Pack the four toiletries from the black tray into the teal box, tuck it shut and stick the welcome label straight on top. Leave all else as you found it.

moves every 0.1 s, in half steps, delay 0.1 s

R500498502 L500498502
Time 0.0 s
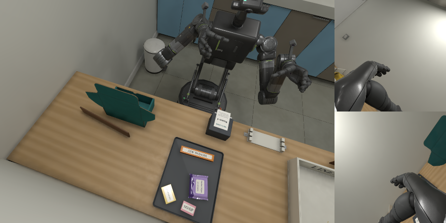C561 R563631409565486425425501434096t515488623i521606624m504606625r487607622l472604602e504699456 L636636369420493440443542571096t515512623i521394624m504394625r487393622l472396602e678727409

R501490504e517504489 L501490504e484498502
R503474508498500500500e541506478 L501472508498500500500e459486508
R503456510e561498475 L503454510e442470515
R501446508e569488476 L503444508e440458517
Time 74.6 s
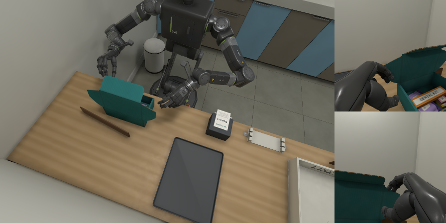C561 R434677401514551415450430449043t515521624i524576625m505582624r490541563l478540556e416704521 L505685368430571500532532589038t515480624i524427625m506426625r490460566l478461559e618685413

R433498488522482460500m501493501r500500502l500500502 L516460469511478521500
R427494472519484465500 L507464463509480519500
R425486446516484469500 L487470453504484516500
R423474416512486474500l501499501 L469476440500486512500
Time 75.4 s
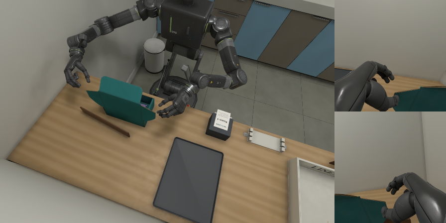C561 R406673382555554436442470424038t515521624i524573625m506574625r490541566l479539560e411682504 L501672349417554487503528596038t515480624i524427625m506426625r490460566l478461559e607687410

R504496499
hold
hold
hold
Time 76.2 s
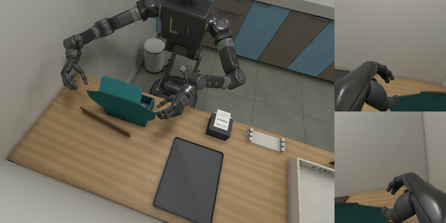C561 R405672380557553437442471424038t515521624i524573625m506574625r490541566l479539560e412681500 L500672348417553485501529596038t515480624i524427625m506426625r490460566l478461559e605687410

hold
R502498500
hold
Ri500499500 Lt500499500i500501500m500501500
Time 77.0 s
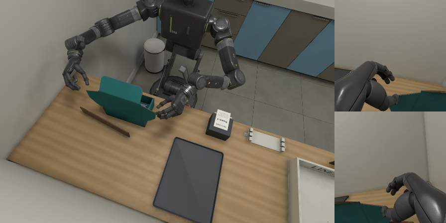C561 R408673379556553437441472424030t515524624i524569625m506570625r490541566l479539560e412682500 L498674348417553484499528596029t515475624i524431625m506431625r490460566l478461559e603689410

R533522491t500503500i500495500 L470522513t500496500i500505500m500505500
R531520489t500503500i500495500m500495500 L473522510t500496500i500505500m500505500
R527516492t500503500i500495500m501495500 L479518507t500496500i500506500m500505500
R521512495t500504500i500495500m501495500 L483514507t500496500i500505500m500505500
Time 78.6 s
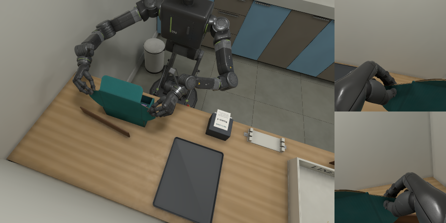C561 R416680376556553437441472424000t515536624i524550625m506551625r490541565l479539559e413685500 L490680351417553483498527596000t515462624i524449625m507448625r490460564l479460557e597693411

Rr500500497l501500497 Lr500500497l500500498
Rr500500497 L504496501r500500497l500500498
Ri498493498l500500498 Li499507498r500500497l500499498
Rr500500497l500500498
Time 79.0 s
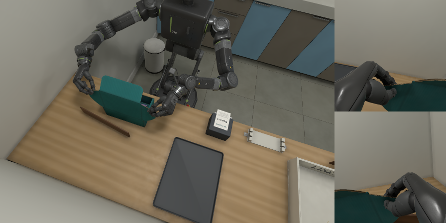C561 R416680376556554437441472424000t515537624i524550625m506551625r490540561l479539555e413685500 L490680351417553483498527596000t515462624i523449625m506448625r490460560l479460555e597693411

Lr500499497l500499498
R501496504502502500500t501512496r500501497l500501498 L502496502502498500500
R503496508504508499500 L503496506504494499500
R508498513508518497500 L503498510506486499500m500505498r499499499l500499498
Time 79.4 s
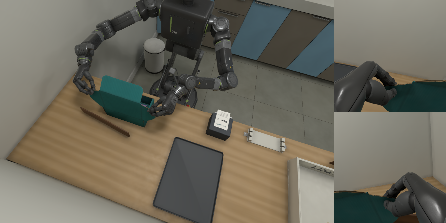C561 R416680376556554437440473424000t515536624i524550626m506551625r490541558l479540553e413685500 L490680351417554483497526596000t515463624i524449626m506448625r491459557l478459552e597693410

R515500518513530490500r499501498l500501498e498508512 L503498520514474500500
R522498523516538486500e505518503 L500498528520462501500
R526498523516544484500e507518495 L495498535523456505500t502487496m500506497r500498499
R531498520513546480500m500493497r500502499l500501499 L491498536523454507500
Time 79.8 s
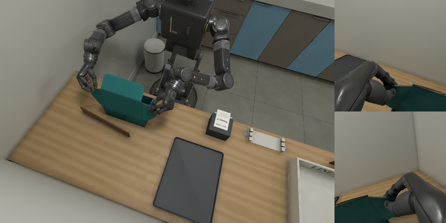C561 R418680380545557431423485438000t514537624i523549625m506553625r490542556l478541551e412686503 L491680355422556472477516596000t514462624i524450626m506446626r490459556l478458551e592694411

R537498515511546478500 L485498537522454511500t504488497m499508496e422500503
R542498510509544476500 L479498535522456513500t505490497m499510495e418494506
R546500507506544475500t505510497m499491496 L473500534520456515500
R545500504504544475500 L470500531519456517500i497508497
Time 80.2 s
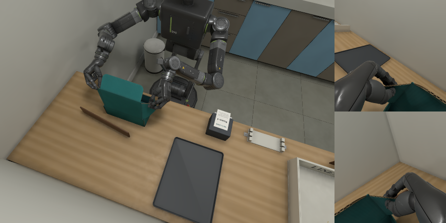C561 R423680383528556422406502467000t513538623i524550626m507552626r490543556l478542550e415689499 L489680360429556456446498584000t514460624i525449626m506446626r490457556l478458550e578695412

R545500504501542478500 L472500528513458518500
R545502504497538480500 L476502528509460519500t504489496m499506497
R541506506491532481500 L478504528505466519500
R536510509490526485500e525518478 L482508529499472518500
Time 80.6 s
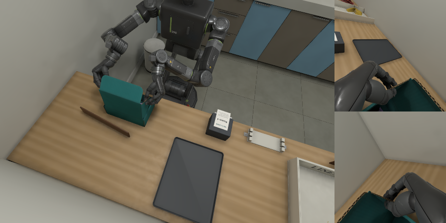C561 R429680384512552415402517496000t514537624i524550626m507551625r490543556l478542550e421692489 L485681365438551441425482564000t515462624i524448626m506448625r490457556l478458550e561695416

R533516517487520492500t504513495m499495497e516522496 L491514534494480513500
R530520524486512498500 L499520536489488510500
R527530530482504503500 L506530540483496511500e516536512
R523538533480498503500 L510538539481500511500e532542511
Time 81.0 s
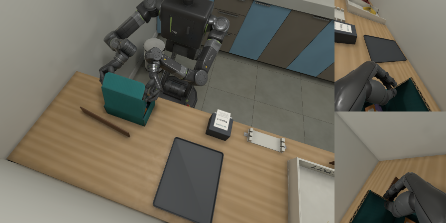C561 R433683388502541409403522508000t514536624i524550626m506551625r490543556l478542550e424696488 L484683370443542429418478554000t515463624i524448626m506447625r490457556l478458550e556698420

R521546535479494505500 L512546539479506509500e538548513
R519550532479492507500 L509550537479508507500e541552518
R516552526483492507500 L509552531481508507500e538556527
R515550520485490506500e508544557 L507550523482508505500t503487496m500505498e533552532
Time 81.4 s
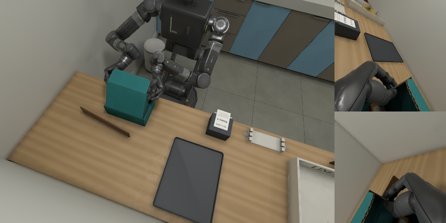C561 R435692396502524403402517502000t514536624i524550626m506552625r490543556l478542550e423707503 L487692378438524425421482559000t516463624i524448626m506447625r490457556l478458550e565710424

R513546516487490506500e519550550 L505544518484508502500
R512536510491492505500e524546539 L502536512488506502500
R511528504493496505500e522536525 L501526508490506501500e516522516
R508520501494498503500e519526517 L499518504492504501500e511520517
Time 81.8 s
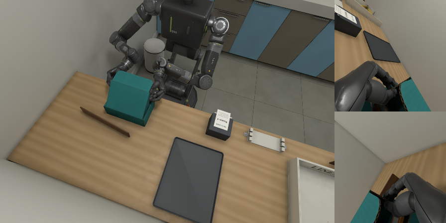C561 R436698399505516401401513497000t515536624i524550626m506552625r490543556l478542550e425714510 L488698381436516425423487563000t516463624i524448626m506447625r490457556l478458550e570716427

R508512499498498502500e511516508
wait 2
Lt501487495
Rt503509497i499495498m500496498 L496504503t501491497i499506498m500504498
R508504499t501502500i500499500m500499500 L499502504t500498500i500501500m500501500
R508504501t500499500i500501500m500501500e510510503 L499502506t500501500i500499500m500499500
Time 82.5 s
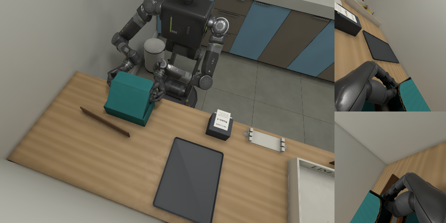C561 R436699400504513401401511497000t515536624i524550626m506552625r490543556l478542550e428717513 L488699381436513425423488563000t516463624i524448626m506447625r490457556l478458550e571719429

Rt500499500i500503501m500502500 Lt500502500i499499500m500499500
Rt500499499m500503499 Li500497500m500498499
Rt500498500i501506502m500503500 Lt500502500i501494501m500497500
R506500501t500494500i499509499m500508500r500499502l500499501 L499502504t500506500i500491499m500492500r500501502l500501501
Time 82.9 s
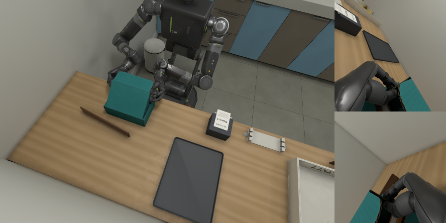C561 R437699400505514401401512497004t515534624i524553626m506554625r490543556l478542550e429719513 L488700382435513425424488563004t516465625i524447626m506446626r490457556l478458550e571719429

R510496511500498500500t500488500i498518497m500514500r500496504l501498505e505508507 L501498510t500511500i499482498m500488500r500503503l501502505
R512492525t500484500i498523495m500520500r500499505l500499504e507512517 L507494521t500515500i500477495m500486500r500502506l500501504
R516488540t500482500i499522497m500520500r500499503l501498504e502510526 L513490534t500518500i498475496m500482499r500501504l501502504e499520520
R509482549503498504500t500486500i500514500m500514500r500501504l500499504e487494532 L518486540t500515500i500485500m500483500l500501504e500526528
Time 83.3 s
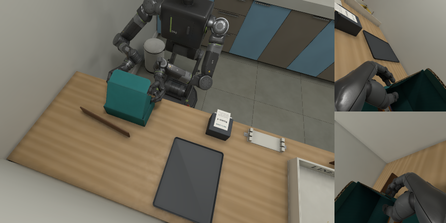C561 R438699402506514401401512496030t515523624i523569624m506568625r490541559l478540554e430720515 L488700384435514425424488564028t516475625i524431625m506434625r490460559l478460554e571719429

R488474542510492511500t500492500i501505502m500507500l501499504e461466538 L524484539499504496500t500508500i500495502m500489500r500500502l501501504
R462464528519484519500t500499500r500501503l501500504 L532482524501510492500i501501502m500496500r500500502
R443454512526476528500r500500502l501500502 L546484495505518481500r500500502e555502488
R439448501531472534500l500500501 L557482473508526473500r500500502l500500501e571500488
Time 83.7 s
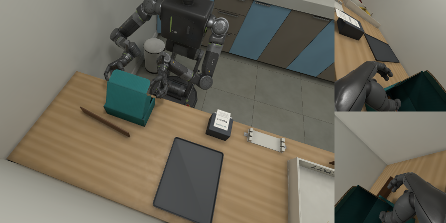C561 R435695410510521403401505491057t515510624i524582625m506582625r490542563l479539559e423714522 L493697391433516428426490567056t515489625i524417625m506418625r490459563l479461558e574722432

R455446495531472534500r500499501 L558482467509530468500i500501500r500500502l500500501
R475446492531472534500r500499501 L550484468509530468500r500500502
R488446488532472536500 L538486470508532469500
R494442485532472536500r500499501 L524490472508532469500
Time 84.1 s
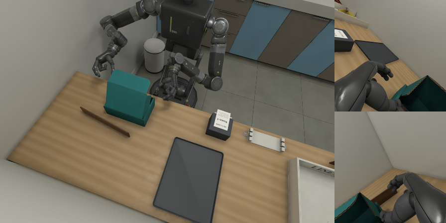C561 R426685410521546414406486470055t515512624i524582625m506582625r490541565l479539560e410694526 L503695386426536444440500580055t515488625i524418625m506418625r490460565l479461559e589720428

R498442484533472534500 L511494478509530468500
R502442484533472534500 L503496479509530468500e529454465
R509444480532470536500 L499498482509530468500e523452466
R515448480532470536500 L497500482509530468500
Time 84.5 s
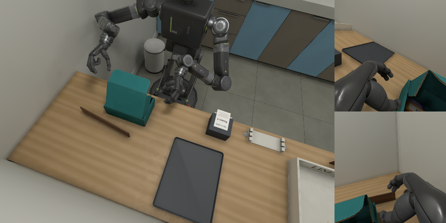C561 R425673407521573435422473444055t515512624i524582625m506582625r490540566l479539560e407679516 L506694381427559466463507593055t515488625i524418625m506418625r490459566l479461560e599709419

R521454479532470536500 L491500483509532468500
R534458473532470536500 L489502481508532469500
R565462458532472536500 L487502484508530469500
R593466446531472534500e544440388 L488502488509530468500
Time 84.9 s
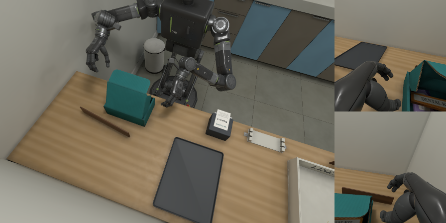C561 R428666403514588455441471425055t515512624i524582625m506582625r490540566l479539560e408672505 L504696378435575484484507598055t515488625i524418625m506418625r490459566l479461560e599702415

R615478441529474534500e560438384 L486500488509532468500
R619492444527476530500e569448393 L482504488508530471500
R612504451519484521500e570468409 L466510491506526473500
R595510462510490513500e561480430 L452512493507522477500
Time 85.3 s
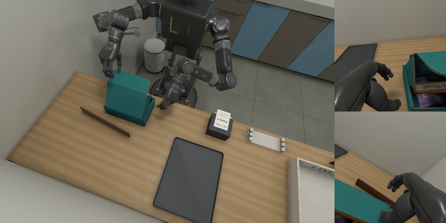C561 R452662390497598479465479409055t515512624i524582625m506582625r490540566l479539560e423658477 L501698375455589503509501600055t515488625i524418625m506418625r490459566l479461560e592692410

R571514475503496506500 L453512499505518481500
R547512487 L464508501502512488500
R524506497 L482502503
hold
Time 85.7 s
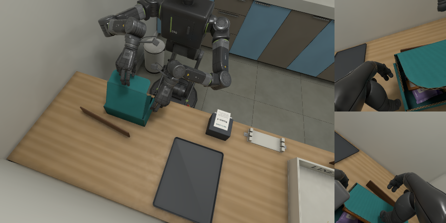C561 R465665385494598481469480407055t515512624i524582625m506582625r490540566l479539560e429658471 L493701375467594511520495598055t515488625i524418625m506418625r490459566l479461560e584689409

L502498502500500500500
hold
L500498502
hold
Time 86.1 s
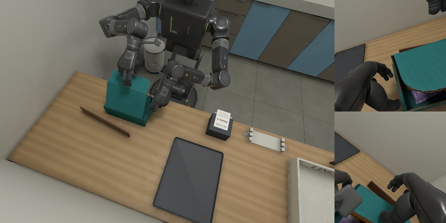C561 R466665385494598481469480407055t515512624i524582625m506582625r490540566l479539560e430658471 L492701375467594511521495598055t515488625i524418625m506418625r490459566l479461560e584688409

hold
R499498504 L499498504
hold
R498498502 L498498502
hold
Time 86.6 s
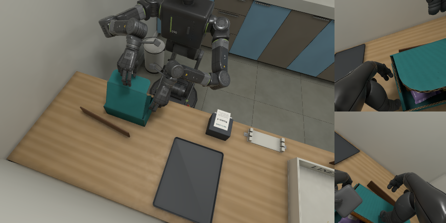C561 R466665385494598481469480407055t515512624i524582625m506582625r490540566l479539560e430658471 L492701375467594511521495598055t515488625i524418625m506418625r490459566l479461560e583689409

hold
R500510502 L496504503
R500520502 L493512505
R501524504 L489522506
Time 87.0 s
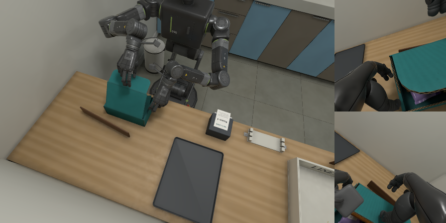C561 R465668385494598481468480407055t515512624i524582625m506582625r490540566l479539560e429660471 L491702375467594511521495598055t515488625i524418625m506418625r490459566l479461560e583689409

R503522510 L488526504
R507536523498500500500 L494526503
R511550535496500503500 L498522502
R511554531492500503500 L501524504
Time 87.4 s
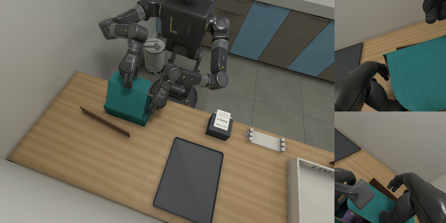C561 R466673388494598480468479407054t515512624i524582625m506582625r490540566l479539560e428663472 L490706375467594511521496598055t516489625i524418625m506418625r490459566l479461560e582691410

R505550518488500504500 L501528504t498499500
R501546506484500504500t501499500e486530518
R498542498483500507500 L498528502t497500500
R497534492483500507500 Lt496500500
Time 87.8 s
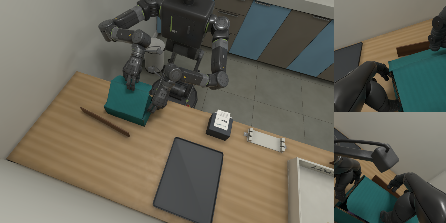C561 R468684391490595471469470410055t515511624i524582625m506582625r490540566l479539560e424670477 L490706375466593512521495598055t517488624i524418625m506418625r490459566l479461560e582692410

R496528486482500505500 Li499500501
R493524483482500505500 Lt495499500
R491522481485500506500
R491520481487500506500 Lt495499500
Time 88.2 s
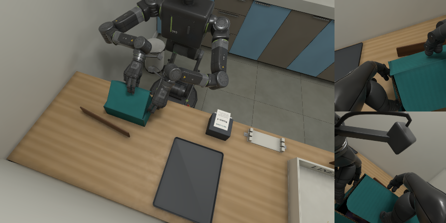C561 R467689389487591460471458414056t515510624i524582625m506582625r490540566l479539560e423676480 L490706375466593511521496598055t517489624i524418626m506418625r490459566l479461560e582692410

R493520483486500504500t501502501 Lt495499500
R494520487488500504500
R495516491 Lt494499500
R497512492t501502500
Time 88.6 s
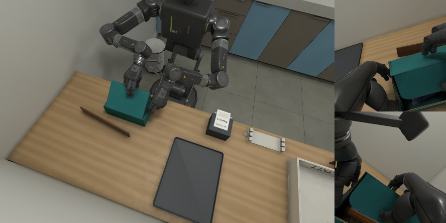C561 R466692386484586452473450418056t515511625i524582625m506582625r490540565l479539560e423680481 L490706375466593511521496598055t516488624i523418626m506418625r490459566l479461560e582692410

Rt501502500
Lt494500500
Rt501502500r500501501 Lt493500500
Li500501499
Rt501503500r500501502
R493516493500502498500
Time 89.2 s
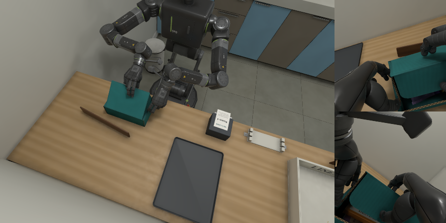C561 R466692386483586452473449418055t515511625i524582625m506582625r490540565l479539559e423680481 L490706376466593511520496598055t516488624i523418626m506418625r490459566l479461560e582692410

R487534496 Lt493500500
R486546498502504498500 Lt492500500
R488546498506502497500r499500503e495512509 Lt492501500
R490534497509502495500t499503499 Li500502501
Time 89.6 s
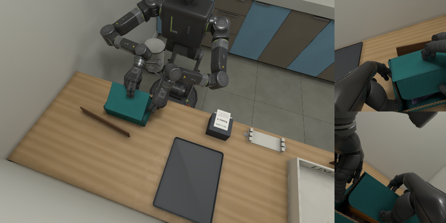C561 R465697387483586452471449419056t516511625i524582625m506582625r490540565l479539559e423683482 L490706376466593512521495598054t516487624i523417625m506418625r490459566l479461560e582692410

R491526495513500494500t498504499
R493516493517500493500t498505499r500500504 Lt491501500i501502501
R495508495521500491500t498506500 Lt491501500
R499504506525500490500t499505500r500500501
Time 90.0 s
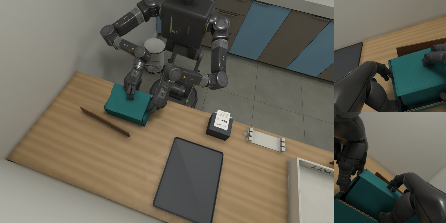C561 R465702387486591461469459414059t516508624i524582625m506583625r490540568l478539560e423682481 L490706375466593511520496598055t516488625i523419626m506418625r490459566l479461560e582692410

R505506521529500490500t500508500i500497500m500496500r500500497l501500499
R508512527527500490500t501509500i499495500m500493499l501500497 L500522502
R505518523523500493500t500507500m499493499 L501510504t490500499i501499500
R505524518519500493500t500497500i500500501m500497500r501500500l500500501 L508486501e507486495
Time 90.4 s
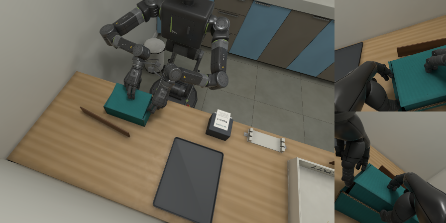C561 R466703391492597475467474409053t515515624i524582625m507585625r490540566l479539558e423680480 L490706375466593512520495598055t516489625i524420626m506418625r490459566l479461560e582692410

R506526513515500494500i500502500r500500501l500500502 L520452497t496499499e513470490
R506520511510500497500m500500501 L552430494492502499500t504500500i500499500
R506516511l500500501 L594440496482502499500t507500501i499499500
R505514507 L625466498473500498500t507500501
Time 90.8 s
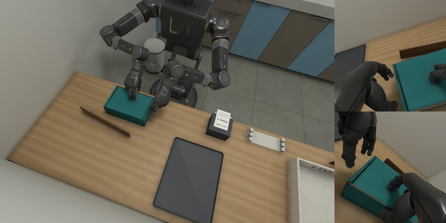C561 R467707394496599485466485407055t515513624i523582625m507584625r490540566l479539559e423681480 L494698374467594510521497598055t508488624i525419626m506418625r490459566l479461560e585687408

R503514506504500499500m500495500 L637486498469500496500
R503508504 L635498500469500494500e640502534
R501498506m500492500 L637500500467500495500e649494551
R493486505504496497500m500491500 L636500502467500497500e649486567
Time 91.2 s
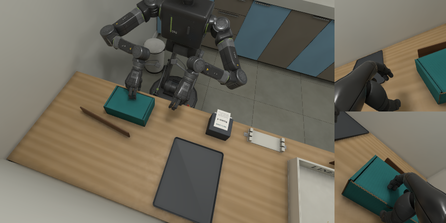C561 R467708395495599485467484407057t515512624i523582625m506587625r490540566l478539559e423681481 L522694373469595489521517596055t515488625i524418626m506418625r490459566l479461560e612688412

R476472502501488494500m500491500 L638498502465500497500e650470585
R453466495499476490500m500499500 L634500507465498495500
R426470489498466486500m500503500 L633500511465498495500
R413480484498460484500 L626504518465500495500
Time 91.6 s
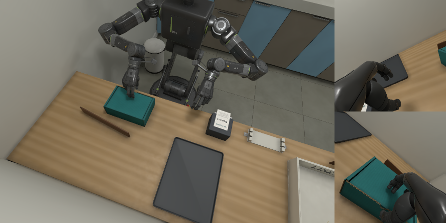C561 R463703395500599486475486404053t515512624i523582625m506578625r490540566l478539559e420679485 L551694372472590466521541589055t515488625i524418626m506418625r490459566l479461560e644682429

R413482483498460484500 L615502524467500495500
R415482482496462484500m500501500 L609504528469500494500e557350613
R419482484496464484500 L605510529471500496500e531382601
R419484484496464486500 L603514527471500498500
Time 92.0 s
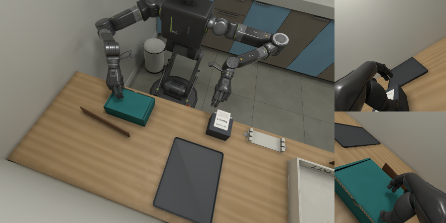C561 R446700391515598487501487401055t515512624i523582625m506581625r490540566l478539559e415678493 L576694376475580445523560577055t515488625i524418626m506418625r490459566l479461560e663655454

R427486484496466488500 L585518518477500497500
R437486485497470490500 L563522503
R458490490499480492500 L538520494
R479496495499490496500
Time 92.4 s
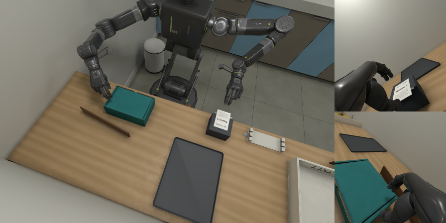C561 R431696388526596490523483404055t515512624i523582625m506581625r490540566l478539559e416676489 L594698379476570433524571566055t515488625i524418626m506418625r490459566l479461560e666644468

L502500500
hold
hold
hold
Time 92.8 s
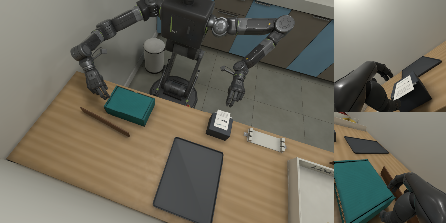C561 R429696387529595491527483405055t515512624i523582625m506581625r490540566l478539559e418676487 L596700378476571433524571567055t515488625i524418626m506418625r490459566l479461560e666644469

hold
L498498500
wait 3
Rt500505500i500495500m500495500 L497508496t500495500i500505500m500505500
L495520491t500490500i500511500m500511500
